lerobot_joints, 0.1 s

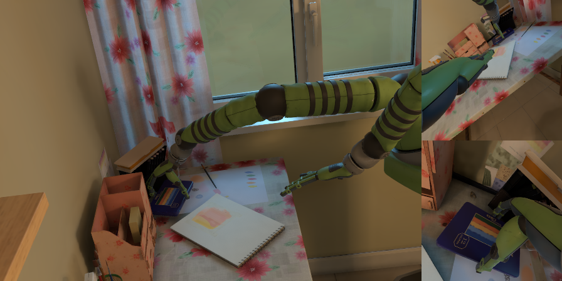R joints 27 68 -64 64 78 28 -37, 518 -870 38, -3 5 -100, 47 -88 -6, 108, tips 15 -19 143, 23 103 144, 6 104 144. L joints -52 61 10 113 -143 29 136, 346 -327 129, 8 -12 -99, -55 82 -15, 31, tips 63 -122 85, 27 -162 112, 4 -174 119. Torso joints 508. Camera 1421 435 1125, -57 -66 -49, -70 70 -14
{"right_j1.pos": 26.8, "right_j2.pos": 67.8, "right_j3.pos": -63.9, "right_j4.pos": 64.3, "right_j5.pos": 77.9, "right_j6.pos": 27.7, "right_j7.pos": -36.7, "right_grip.pos": 91, "right_thumb_x.pos": 15.0, "right_thumb_y.pos": -19.3, "right_thumb_z.pos": 143.4, "right_index_x.pos": 23.1, "right_index_y.pos": 103.1, "right_index_z.pos": 143.7, "right_middle_x.pos": 6.2, "right_middle_y.pos": 103.8, "right_middle_z.pos": 143.7, "left_j1.pos": -52.1, "left_j2.pos": 60.5, "left_j3.pos": 9.8, "left_j4.pos": 113.1, "left_j5.pos": -143.3, "left_j6.pos": 28.6, "left_j7.pos": 136.2, "left_grip.pos": 26, "left_thumb_x.pos": 62.6, "left_thumb_y.pos": -122.1, "left_thumb_z.pos": 84.8, "left_index_x.pos": 27.1, "left_index_y.pos": -162.4, "left_index_z.pos": 112.2, "left_middle_x.pos": 4.2, "left_middle_y.pos": -173.8, "left_middle_z.pos": 118.8, "t1.pos": 507.6}

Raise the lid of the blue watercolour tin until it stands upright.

{"right_j1.pos": 22.4, "right_j2.pos": 62.5, "right_j3.pos": -61.8, "right_j4.pos": 74.3, "right_j5.pos": 80.8, "right_j6.pos": 24.4, "right_j7.pos": -44.5, "right_grip.pos": 78, "right_thumb_x.pos": 16.5, "right_thumb_y.pos": 1.4, "right_thumb_z.pos": 147.3, "right_index_x.pos": 22.1, "right_index_y.pos": 87.1, "right_index_z.pos": 144.7, "right_middle_x.pos": 6.1, "right_middle_y.pos": 96.2, "right_middle_z.pos": 143.7, "left_j1.pos": -51.7, "left_j2.pos": 69.9, "left_j3.pos": 12.1, "left_j4.pos": 107.3, "left_j5.pos": -149.6, "left_j6.pos": 32.6, "left_j7.pos": 138.4, "left_grip.pos": 26, "left_thumb_x.pos": 62.4, "left_thumb_y.pos": -122.2, "left_thumb_z.pos": 84.8, "left_index_x.pos": 27.0, "left_index_y.pos": -162.5, "left_index_z.pos": 112.2, "left_middle_x.pos": 4.2, "left_middle_y.pos": -173.6, "left_middle_z.pos": 119.3, "t1.pos": 507.1}
